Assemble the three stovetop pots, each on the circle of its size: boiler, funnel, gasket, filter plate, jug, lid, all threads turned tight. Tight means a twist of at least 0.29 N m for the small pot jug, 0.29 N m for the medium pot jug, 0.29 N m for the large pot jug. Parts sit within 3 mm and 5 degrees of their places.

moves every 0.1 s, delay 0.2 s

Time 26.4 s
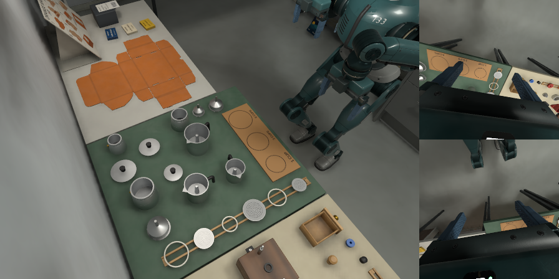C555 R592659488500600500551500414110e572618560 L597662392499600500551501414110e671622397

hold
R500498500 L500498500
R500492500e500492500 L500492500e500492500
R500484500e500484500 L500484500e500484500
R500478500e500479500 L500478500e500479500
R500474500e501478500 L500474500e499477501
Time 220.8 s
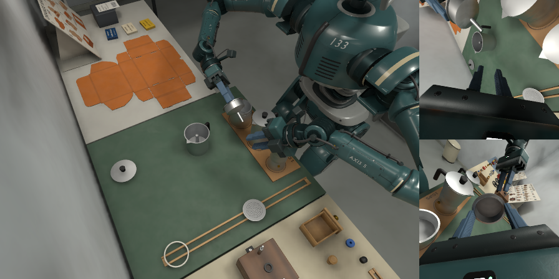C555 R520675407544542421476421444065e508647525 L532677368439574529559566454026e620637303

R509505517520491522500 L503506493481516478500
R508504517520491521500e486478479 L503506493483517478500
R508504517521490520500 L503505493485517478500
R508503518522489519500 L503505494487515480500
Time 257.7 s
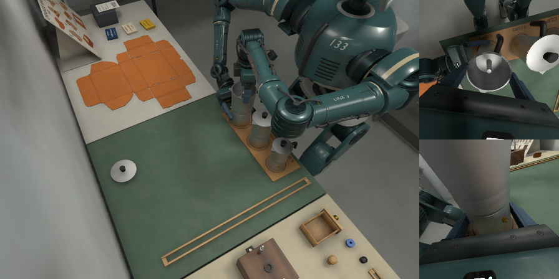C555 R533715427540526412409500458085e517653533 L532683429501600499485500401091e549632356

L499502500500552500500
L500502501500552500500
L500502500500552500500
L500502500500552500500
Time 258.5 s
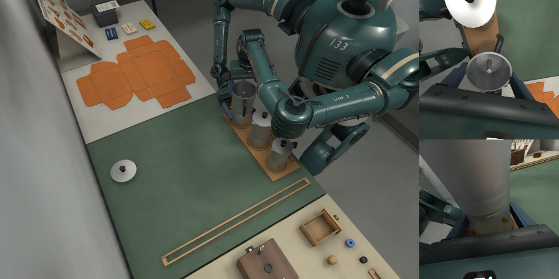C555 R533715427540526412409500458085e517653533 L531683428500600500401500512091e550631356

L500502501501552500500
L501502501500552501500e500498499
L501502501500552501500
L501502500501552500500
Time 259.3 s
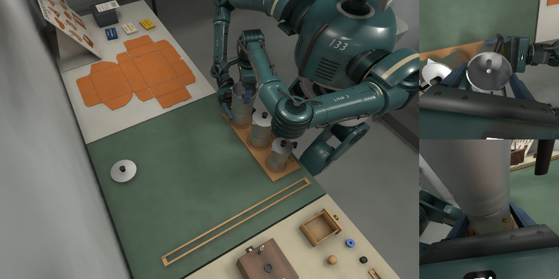C555 R533715427540526412409500458085e517653534 L531684429499600500500500600091e550631355

L501502500500548500500
L501502499500530500500
L500502499500511499500
hold
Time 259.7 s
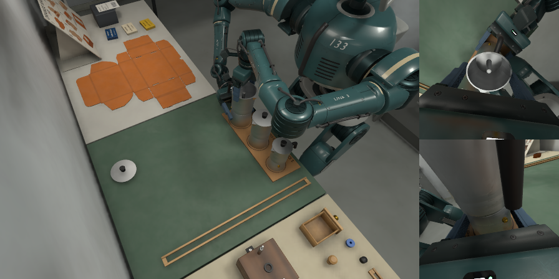C555 R533715427540526412409500458085e517653533 L531684429500600500573500569091e550631355

L501502499500500500500
hold
hold
L500503499500500499515
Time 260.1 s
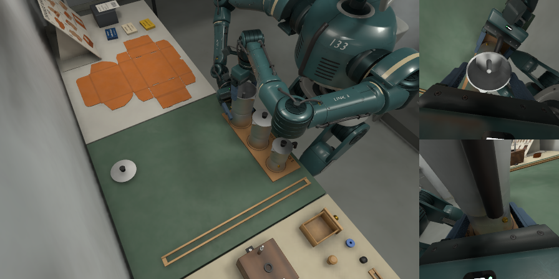C555 R533715427540526412409500458085e517653533 L531684429499600501575500566091e550631355

hold
L500501500
hold
L500498500
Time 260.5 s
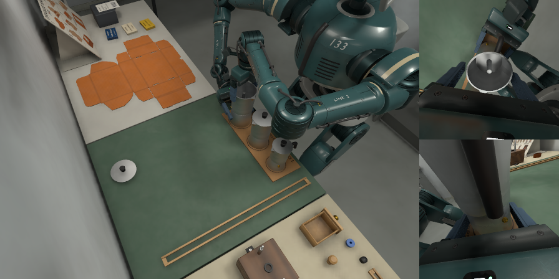C555 R533715427540526412409500458085e517653533 L531684428500600501575499566106e550632355

L500488500
L500478500500496500500
L500483500500477500500
L500495500500458500500
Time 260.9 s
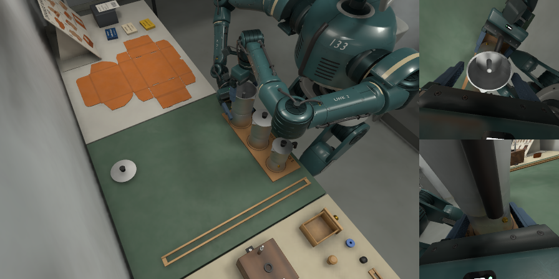C555 R533715427540526412409500458085e517653533 L531681428500600501575499566106e550629355

L500500500500449500500e500494501
L500500500500447500500
L500500500500447500500
L500501500500447499500
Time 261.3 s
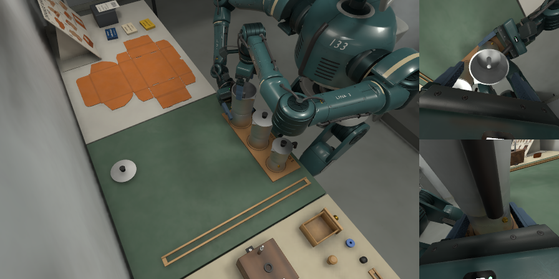C555 R533715427540526412409500458085e517653533 L531678429500600501522499597106e550627355

L500500500500447499500
L500500500500447500500
L500500500500447500500e500495501
L500500500500447499500
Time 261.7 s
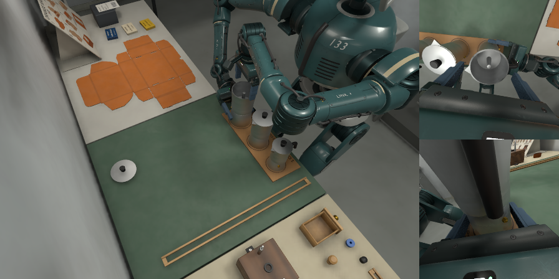C555 R533715427540526412409500458085e517653533 L531678429500600501445499584106e550627355

L500500500500447499500
L500500500500447500500
L500500500500447500500e500493502
L500500500500447499500
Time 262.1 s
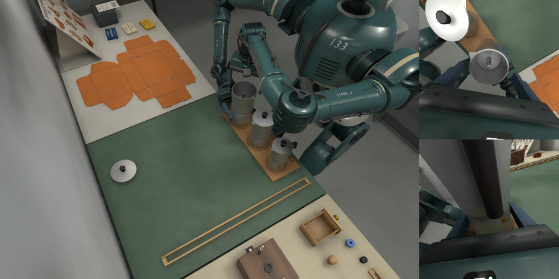C555 R533715427540526412409500458085e517653533 L531678429500600500402500519106e550625356

L500500500500447499500
L500500500500447500500
L500500500500447500500
L500500500500447499500
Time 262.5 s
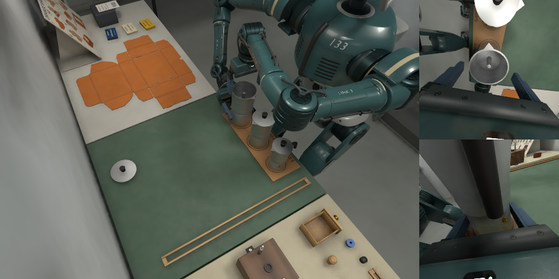C555 R533715427540526412409500458085e517653533 L531678429500600500418500443106e550623356

L500500500500447499500e501493499
L500501500500451500500
L500509500500469500500
L500517499500489500500
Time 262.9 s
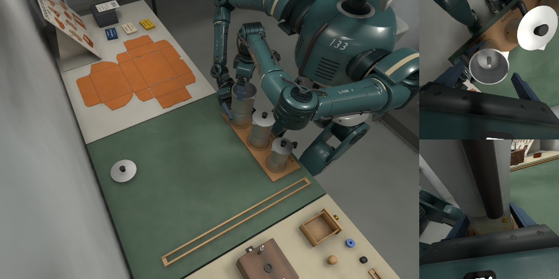C555 R533715427540526412409500458085e517653533 L531678429500600500482500402106e550621356

L500515500
L501508500500500500500
L500503500
hold
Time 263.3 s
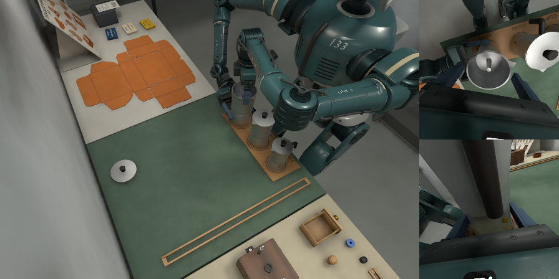C555 R533715427540526412409500458085e517653533 L531684429500600500501500400106e550624356

hold
L500500500500500500479
hold
hold
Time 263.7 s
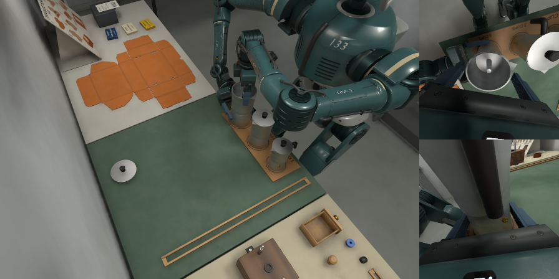C555 R533715427540526412409500458085e517653533 L531684429500600500501500400106e550624356

hold
hold
hold
L500500500500504500492
L500500500500522500500
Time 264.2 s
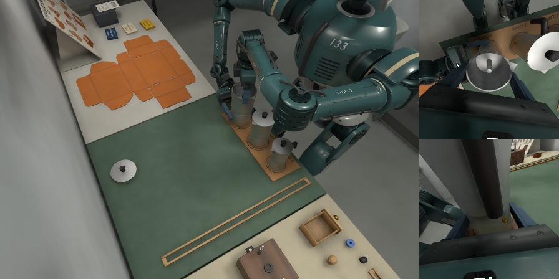C555 R533715427540526412409500458085e517653533 L531684429500600500501500400092e550624356

L500500500500542500500
L500500500500552500500
L500500500500553500500e500500500
L500500500500553500500
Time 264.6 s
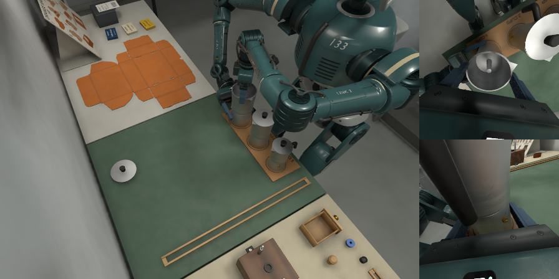C555 R533715427540526412409500458085e517653533 L531684429500600500460500408092e550626356

L500500500500552500500
L500500500500553501500
L500500500500553501500
L500500499500553500500e500501500
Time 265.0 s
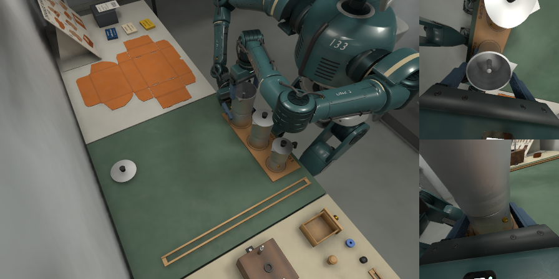C555 R533715427540526412409500458085e517653533 L531684429500600500406500465092e550627356

L499500499500553500500
L500500500500553501500
L500500500500553501500e500501500
L499500500500553500500
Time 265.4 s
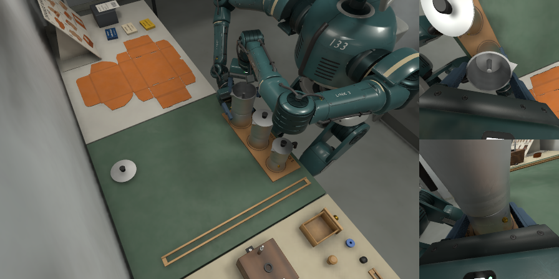C555 R533715426540526412409500458085e517653533 L532684429500600500410500543092e550628356

L499500500501553500500
L500500500501553501500e500500500
L500500500501553501500
L499500500501553501500
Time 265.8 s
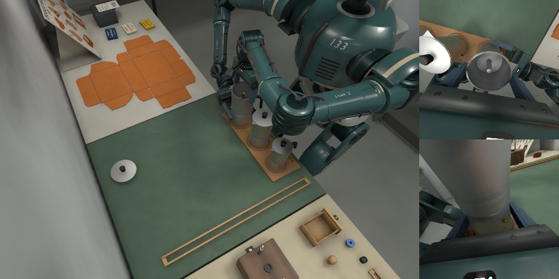C555 R533715426540526412409500458085e517653533 L532684429500600500468500595092e550628356

L500500500500553500500
L500500500500553500500
L500500500501550500500
L500500500501531500500
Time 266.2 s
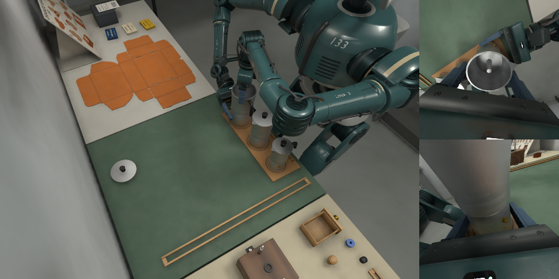C555 R533715427540526412409500458085e517653533 L531684429500600500546500589092e550629356

hold
hold
L500500501500500500500
hold
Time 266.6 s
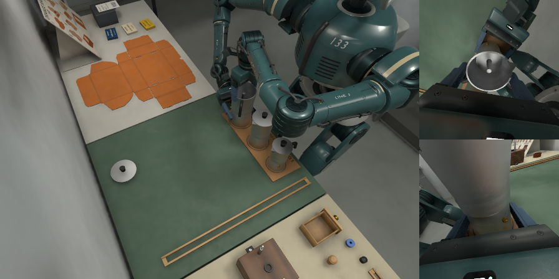C555 R533715427540526412409500458085e517653533 L531684428500600501575500566092e550629355

L500500500500500500515
hold
hold
hold
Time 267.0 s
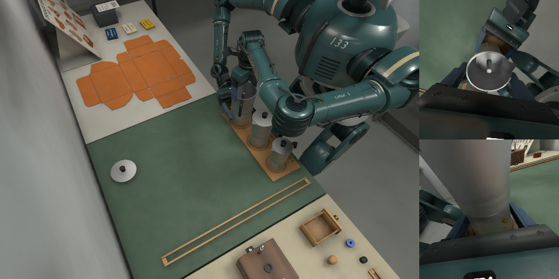C555 R533715427540526412409500458085e517653533 L531684429500600500575500566099e550629355

L500498500
L500489500
L500480500500496500500
L500484500500478500500
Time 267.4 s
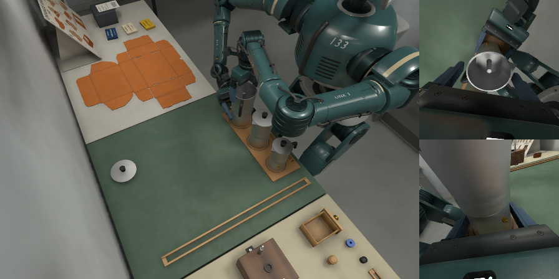C555 R533715427540526412409500458085e517653533 L531684429500600500575500566107e550628355

L500494500500458499500
L500500500500449499500
L500500500500447500500e500495501
L500500500500447500500
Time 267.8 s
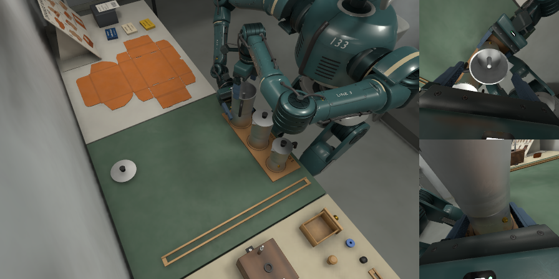C555 R533715427540526412409500458085e517653533 L531678429500600500541500591107e550627355

L500500500500447500500
L500500500500447500500
L500500500500447500500e500495501
L500500500500447500500
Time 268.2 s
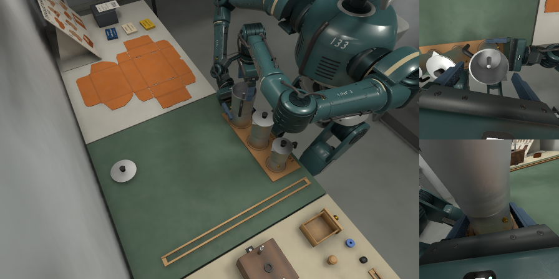C555 R533715427540526412409500458085e517653533 L531678429500600500463500593107e550625355

L500500500500447499500
L500500500500447499500
L500500500500447500500e500494502
L500500500500448500500
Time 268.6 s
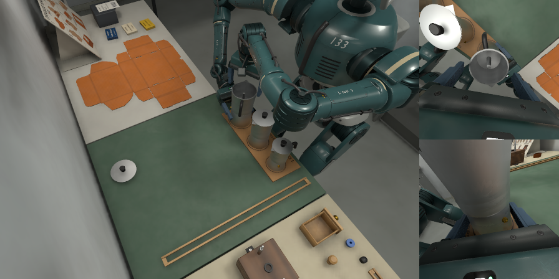C555 R533715427540526412409500458085e517653533 L531678429500600500412500547107e550624356

L500500500500447500500
L500500499500447499500
L500500500500447499500
L500500500500446500500e500494502
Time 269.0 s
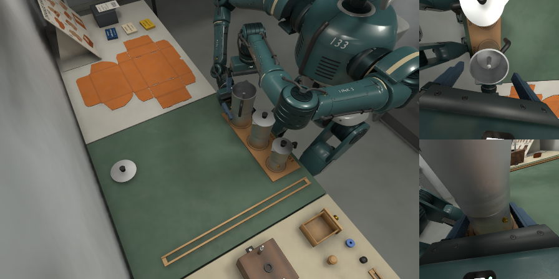C555 R533715427540526412409500458085e517653533 L531678429500600500408500461107e550622356

L500500500500447500500
L500500500500447500500
L500500500500447500500e501494500
L500500500500447500500
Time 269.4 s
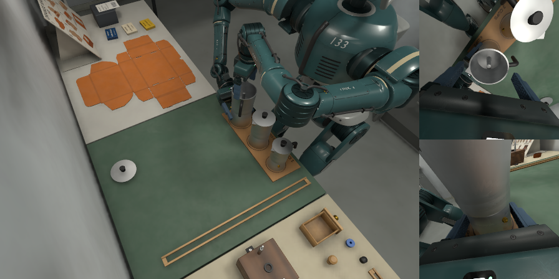C555 R533715427540526412409500458085e517653533 L531678429500600500464500407107e550620356

L500500500500447499500
L500500500500447499500
L500500500500447500500e501493500
L500500500500447500500
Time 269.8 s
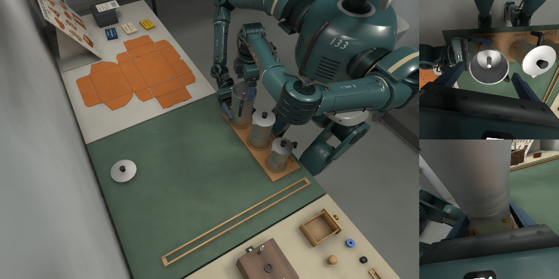C555 R533715427540526412409500458085e517653533 L531678429501600500542500409107e550618356

L500501500500450500500
L500509500500469500500
L501517500e499504501
L501515500500499500500
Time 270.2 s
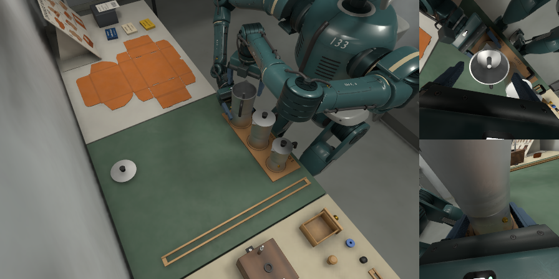C555 R533715427540526412409500458085e517653533 L531679429501600500590500456107e551616356

L500508500
hold
L500501500
L500501500500500500478
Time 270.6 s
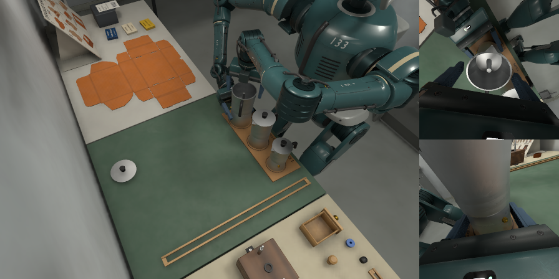C555 R533715427540526412409500458085e517653533 L532684429500600500593500464107e550618357

hold
hold
hold
L500500500500504500500
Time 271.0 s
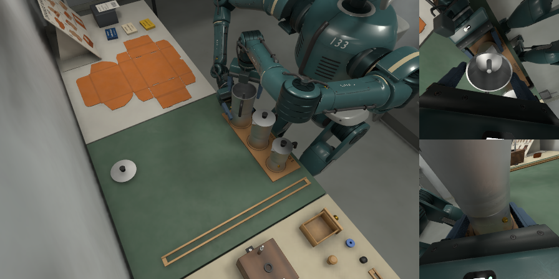C555 R533715427540526412409500458085e517653533 L532685429500600500593500464091e550618357

L500500500500522500500
L500500500500542500493
L500500500500553500504
L500500500500555500500e500502499
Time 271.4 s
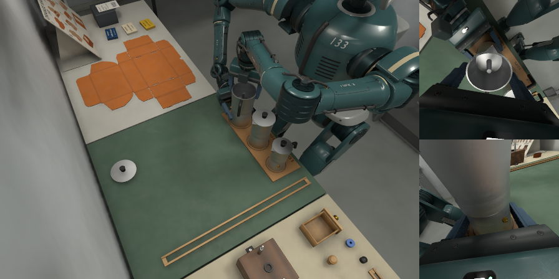C555 R533715427540526412409500458085e517653533 L532685429500600500583500445091e550619357

L500500500501554500500
L500500500500554500500
L500500500500554500500
L500500500500554500500
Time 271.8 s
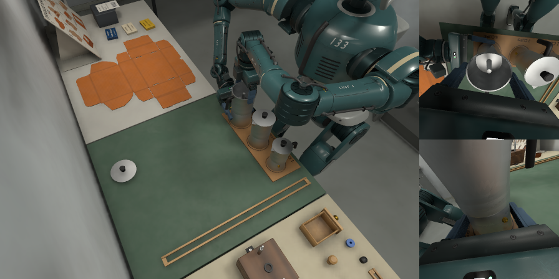C555 R533715427540526412409500458085e517653533 L532685429501600500517500401091e550621356

L500500500501554500500e500503499
L500500500501555500500
L500500500500554500500
L500500500500554500500
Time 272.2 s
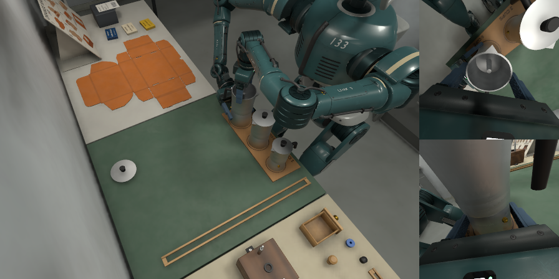C555 R533715426540526412409500458085e517653533 L531685429500600500440500420091e550623356

L500500500501554500500e500501500
L500500500501553500500
L500500500500554500500
L500500500500554500500
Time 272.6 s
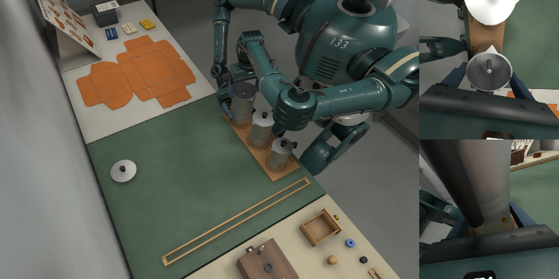C555 R533715426540526412409500458085e517653533 L531685429500600500401500489091e550624356

L500500500500554500500e500502500
L500500500500554500500
L500500500500554500500
L500500500500551500500e500501500
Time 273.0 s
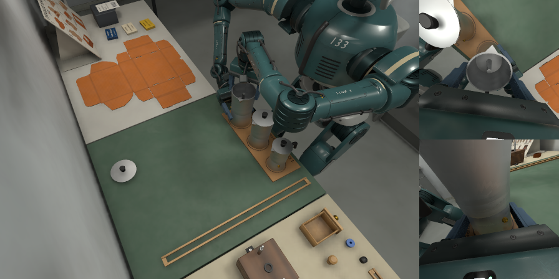C555 R533715427540526412409500458085e517653533 L531685429500600500423500564091e550625356

L500500500501533500500
hold
hold
hold
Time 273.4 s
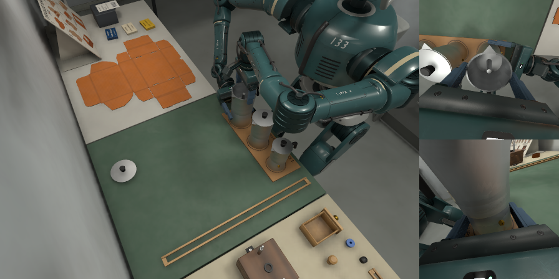C555 R533715426539526412408500460085e517653533 L531685429500600500470500595092e550626356

L500500500500501501500
L500500500500499501512
L500500500500499500500
hold
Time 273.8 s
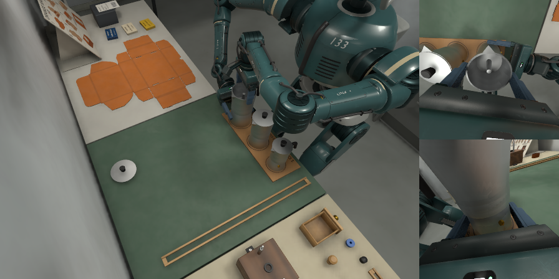C555 R533715426540526412409500459085e517653533 L531685429499600500469500595095e550626356

hold
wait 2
R500501500500500500525
hold
hold
